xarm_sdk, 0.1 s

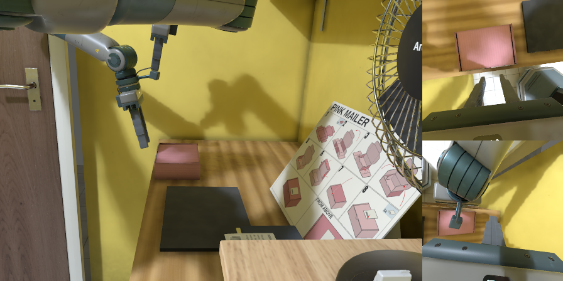R 696 225 318, 20 44 -88, 66 60 45, 0. L 620 190 91, 17 -18 -97, -70 -71 1, 41. Base. Camera -27 -604 416, 74 60 -30, 64 -77 5
right.set_servo_cartesian([695.5, 225.5, 317.9, 152.6, -9.7, 137.0])
right.set_gripper_position(0)
left.set_servo_cartesian([620.2, 189.6, 91.1, 179.5, -14.0, -44.7])
left.set_gripper_position(274)
base.move(0.0, 0.0, 0.0)

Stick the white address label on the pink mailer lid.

right.set_servo_cartesian([689.9, 220.7, 323.2, 152.2, -9.6, 137.0])
left.set_servo_cartesian([615.5, 186.1, 95.7, 180.0, -14.1, -44.8])
base.move(-33.9, -22.9, 0.0)
